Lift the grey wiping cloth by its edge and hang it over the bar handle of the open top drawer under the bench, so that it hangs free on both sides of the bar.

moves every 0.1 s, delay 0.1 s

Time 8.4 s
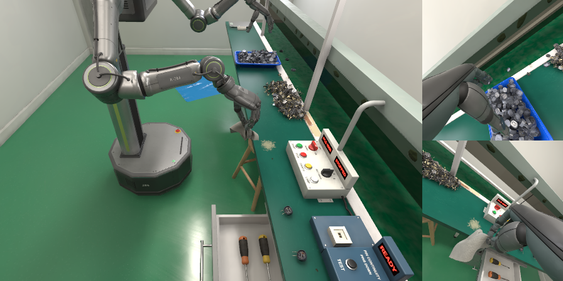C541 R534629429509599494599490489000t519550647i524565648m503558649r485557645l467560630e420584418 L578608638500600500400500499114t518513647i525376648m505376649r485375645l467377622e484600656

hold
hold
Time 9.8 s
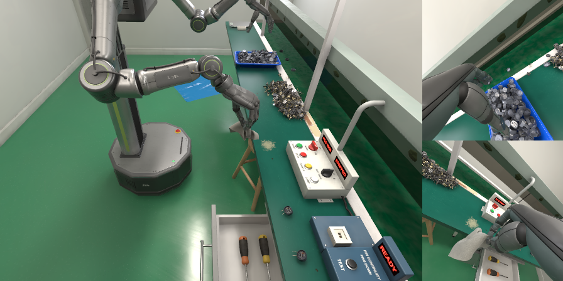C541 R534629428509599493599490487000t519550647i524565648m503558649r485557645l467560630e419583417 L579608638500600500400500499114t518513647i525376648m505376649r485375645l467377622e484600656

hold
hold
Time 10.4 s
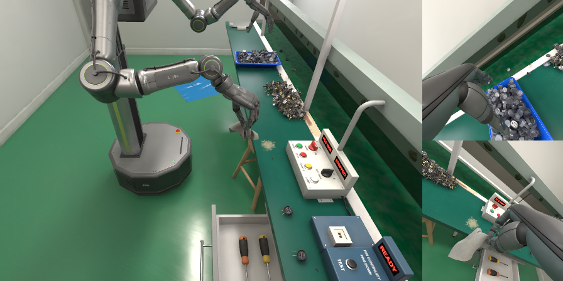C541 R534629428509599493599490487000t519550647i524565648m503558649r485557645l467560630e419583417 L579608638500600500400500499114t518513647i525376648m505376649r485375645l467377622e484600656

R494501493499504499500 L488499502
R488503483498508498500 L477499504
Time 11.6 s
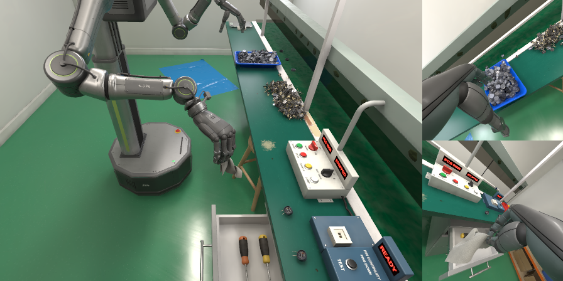C541 R511637390512596475577475442000t519551647i524566648m502558649r485557645l467560630e400575413 L534611645501600500400501499114t518513647i525376648m505375649r485375645l467377622e453615667

R468512447493523495500 L445528514
R468512447494523495500 L451528513
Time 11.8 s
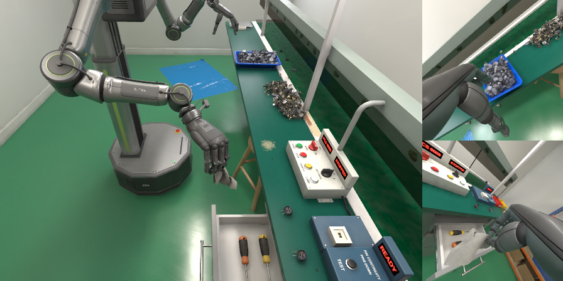C541 R506640381511595470569471433000t519551647i524566648m502558649r485557645l467560630e397575414 L524615647501600500400501499114t518513647i525376648m505375649r485375645l467377622e442618670

R468512447494523495500 L461523511
R467513446493522495500 L471517508
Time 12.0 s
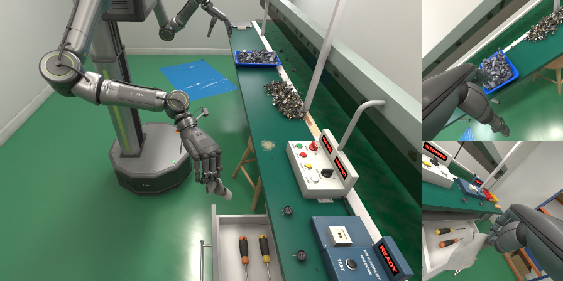C541 R500642372510593466558467426000t520551647i524566648m502558649r485557645l467560630e396576414 L516620650501600500400501499114t518513647i525376648m505375649r485375645l467377622e430619672

R468512446493522495500 L484510505
R468512447493522495500
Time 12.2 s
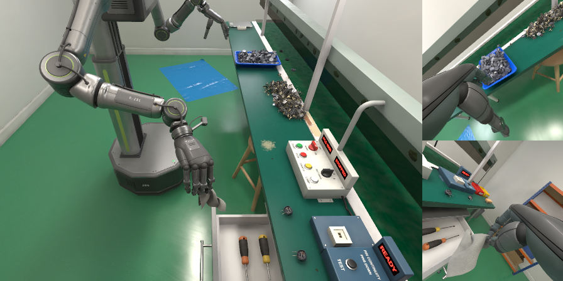C541 R495644362508592461548463421000t520551647i524566648m502558649r485557645l467560630e396576415 L511622651500600500400500499114t518513647i525376648m505375649r485375645l467377622e422620673

R470511450494522495500t503535482
R472511454495520496500 L499500501
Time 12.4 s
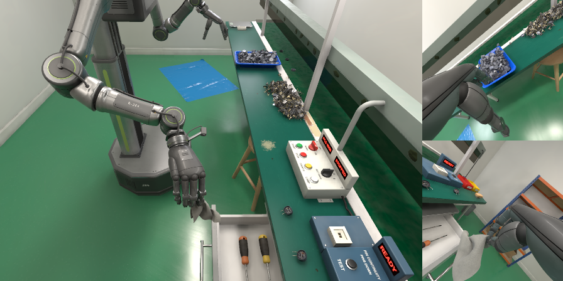C541 R489646353505590457536458417000t520551647i524566648m502558649r485557645l467560630e397578415 L510623651500600500400500499114t518513647i525376648m505375649r485375645l467377622e420620674

R478508463495516497500
R483505473496512498500
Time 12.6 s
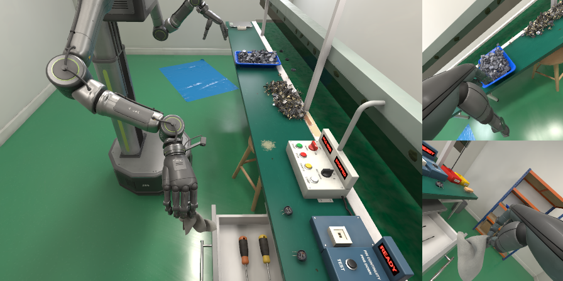C541 R485648345503589455526456414000t520551647i524566648m502558649r485557645l467560630e399579416 L510623651500600500400500499114t518513647i525376648m505375649r485375645l467377622e420620674

R490502485
R495500494499504499500
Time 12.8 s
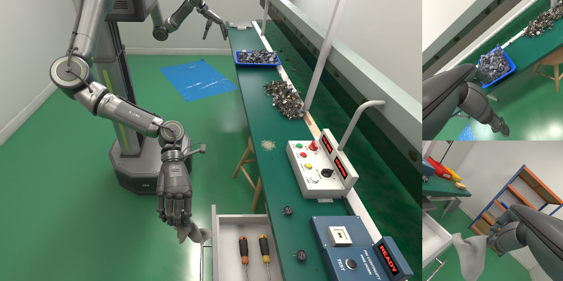C541 R482649340501588453520454414000t520551647i524566648m502558649r485557645l467560630e401580416 L510623651500600500400500499114t518513647i525376648m505375649r485375645l467377622e420620674

hold
hold
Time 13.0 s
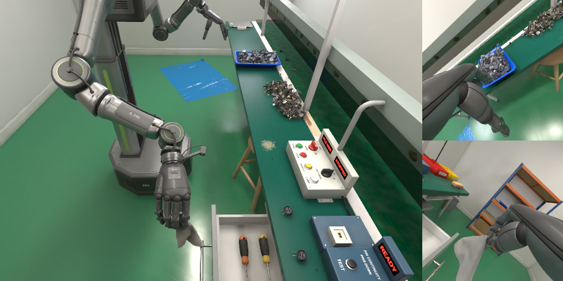C541 R481649339500588452518453413000t520551647i524566648m502558649r485557645l467560630e401580416 L510623651500600500400500499114t518513647i525376648m505375649r485375645l467377622e420620674

hold
hold
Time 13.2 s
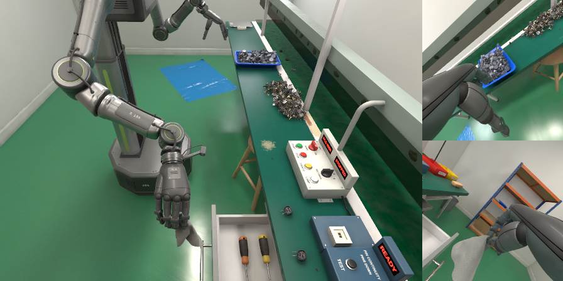C541 R481649339500588452517453413000t520551647i524566648m502558649r485557645l467560630e402581417 L510623651500600500400500499114t518513647i525376648m505375649r485375645l467377622e420620674

hold
L498499502
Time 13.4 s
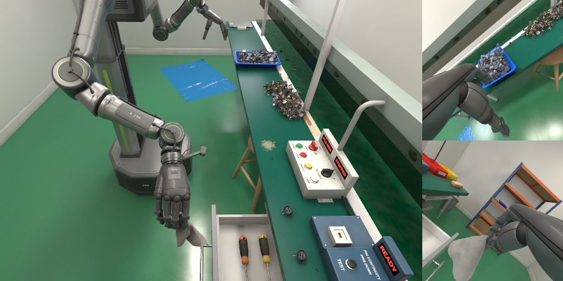C541 R481649339500588452517453413000t520551647i524566648m502558649r485557645l467560630e402581417 L510623651500600500400500499114t518513647i525376648m505375649r485375645l467377622e420620674

hold
hold
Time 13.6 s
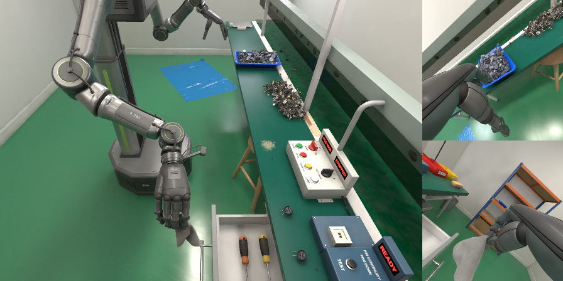C541 R481649339500588452517453413000t520551647i524566648m502558649r485557645l467560630e402581417 L510623651500600500400500499114t518513647i525376648m505375649r485375645l467377622e420620674

hold
hold
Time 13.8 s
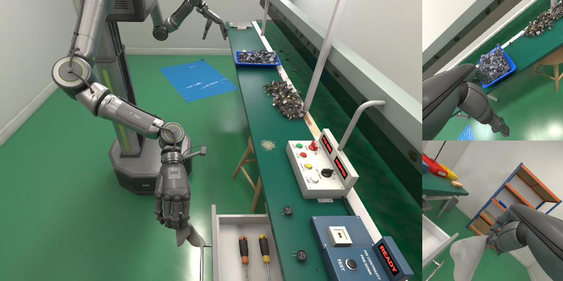C541 R481649339500588452517453413000t520551647i524566648m502558649r485557645l467560630e402581417 L510623651500600500400500499114t518513647i525376648m505375649r485375645l467377622e420620674

hold
hold
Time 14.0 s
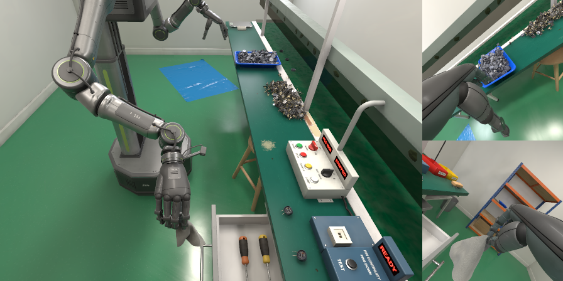C541 R481649339500588452517453413000t520551647i524566648m502558649r485557645l467560630e402581417 L510623651500600500400500499114t518513647i525376648m505375649r485375645l467377622e420620674

hold
hold
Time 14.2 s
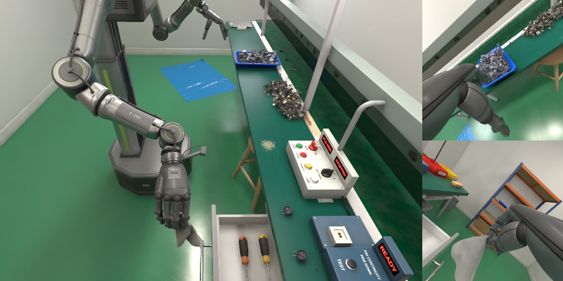C541 R481649339500588452517453413000t520551647i524566648m502558649r485557645l467560630e402581417 L510623651500600500400500499114t518513647i525376648m505375649r485375645l467377622e420620675

hold
hold
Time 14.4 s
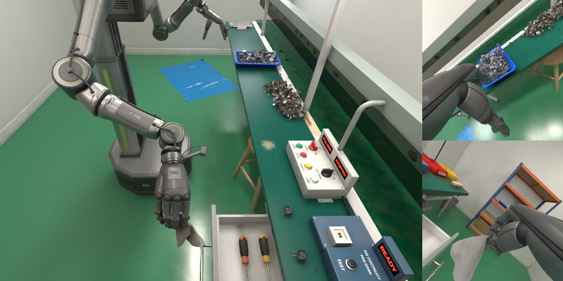C541 R481649339500588452517453413000t520551647i524566648m502558649r485557645l467560630e402581417 L510623651500600500400500499114t518513647i525376648m505375649r485375645l467377622e420620675

hold
hold
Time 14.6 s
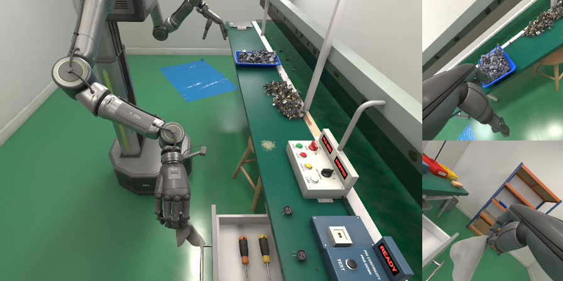C541 R481649339500588452517453413000t520551647i524566648m502558649r485557645l467560630e402581417 L510623651500600500400500499114t518513647i525376648m505375649r485375645l467377622e420620675

hold
hold
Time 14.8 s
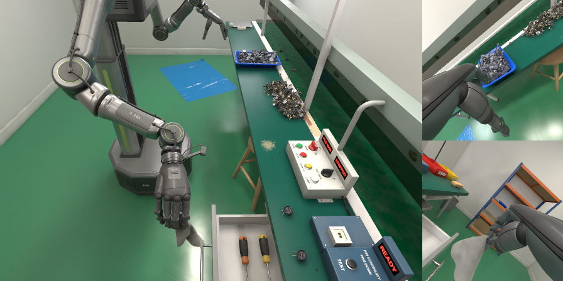C541 R481649339500588452517453413000t520551647i524566648m502558649r485557645l467560630e402581417 L510623651500600500400500499114t518513647i525376648m505375649r485375645l467377622e420620675

hold
R499499501 L499501501
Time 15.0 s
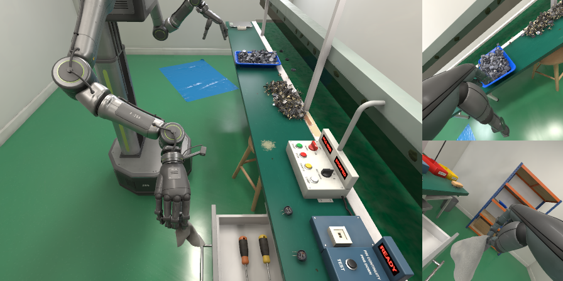C541 R481649339500588452517453413000t520551647i524566648m502558649r485557645l467560630e402581417 L510623651500600500400500499114t518513647i525376648m505375649r485375645l467377622e420620675

R499503501e501506501 L499504501e501505498
R499509501e501512501 L499510501e501511499
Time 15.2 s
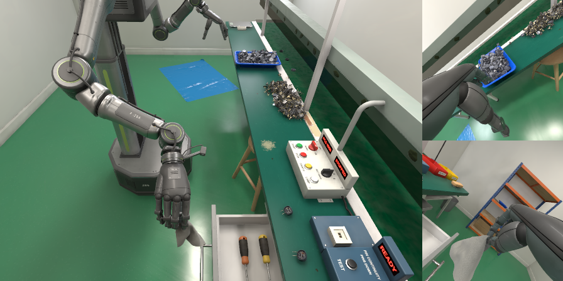C541 R481649339500588452518453413000t520551647i524566648m502558649r485557645l467560630e402581417 L510623651500600500400500499114t518513647i525376648m505375649r485375645l467377622e420620674

R500517501e501520500 L499518501e501519499
R500524501e502526501 L499525501e500525498
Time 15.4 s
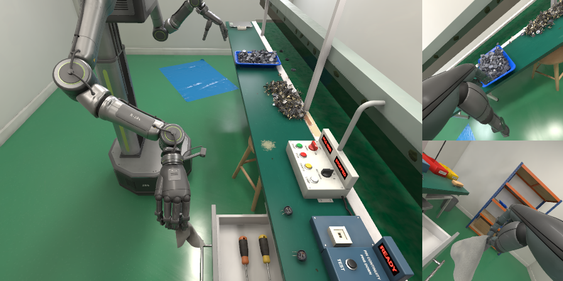C541 R481651340500588452517453413000t520551647i524566648m502558649r485557645l467560630e402582417 L510625651500600500400500499114t518513647i525376648m505375649r485375645l467377622e420621674

R500530501e503531503 L499531501e497528496
R499530501e502531503 L499531501e497529496
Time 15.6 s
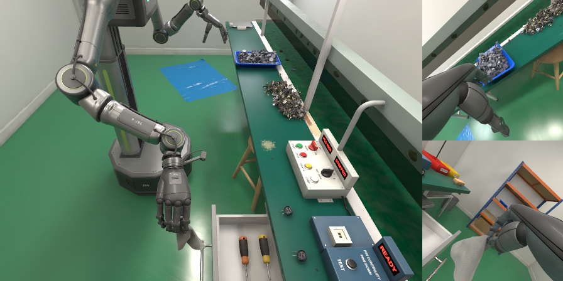C541 R481656340500588452518453413000t520551647i524566648m502558649r485557645l467560630e402586417 L510630651500600500400500499114t518513647i525376648m505375649r485375645l467377622e419625674

R499528501e502530502 L499529501e498528497
R499526500e501528501 L499527501e500527498
